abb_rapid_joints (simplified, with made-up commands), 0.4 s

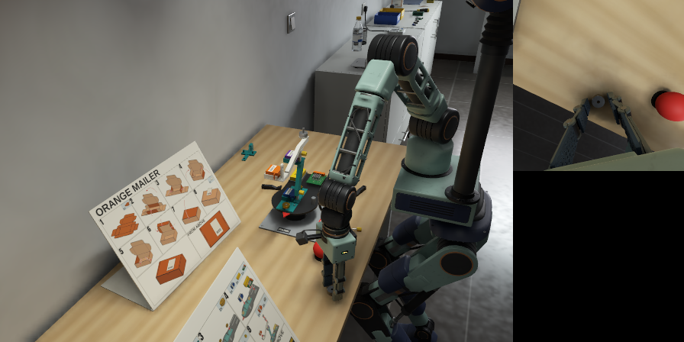R joints -66 40 8 105 -9 36 35, 183 460 23, 0 -1 -100, 70 -72 1, 42. Torso joints 288. Base. Camera -34 1289 865, 39 -77 -50, -90 -43 -4
MoveAbsJ [-65.9,39.9,7.6,104.8,-8.7,36.5,34.7], v10, fine, tool0;
g_MoveTo 42.1;
Set_torso [287.7];
Set_base [0.0,0.0,0.0];

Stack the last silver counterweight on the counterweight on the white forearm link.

g_MoveTo 0.0;
